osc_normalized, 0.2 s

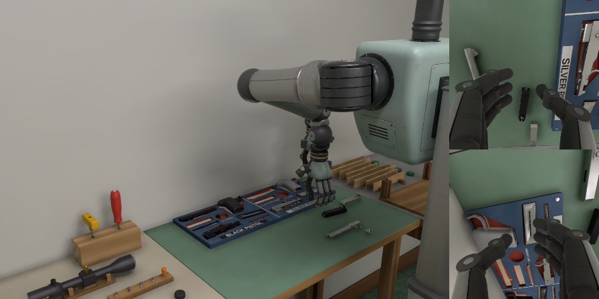R 591 -163 105, 0 0 -100, -100 0 0, 31, tips 0 -27 145, 23 22 147, 0 22 147, -23 22 146. L 411 -25 84, 0 0 -100, 100 -3 0, 34, tips 0 27 145, 23 -25 146, 0 -25 146, -23 -25 147. Base. Camera -635 973 739, 81 -49 -32, -52 -86 0

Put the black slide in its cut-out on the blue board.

[-0.002, -0.002, 0.001, 0.000, 0.000, 0.000, 0.50, 0.000, 0.015, -0.002, 0.000, 0.000, 0.000, 0.000, 0.000, 0.000, 0.000, 0.000, 0.000, -0.002, -0.002, 0.001, 0.000, 0.000, 0.000, 0.46, 0.000, 0.000, 0.000, 0.000, 0.000, 0.000, 0.000, 0.000, 0.000, 0.000, 0.000, 0.000, 0.025, -0.269, -0.059]
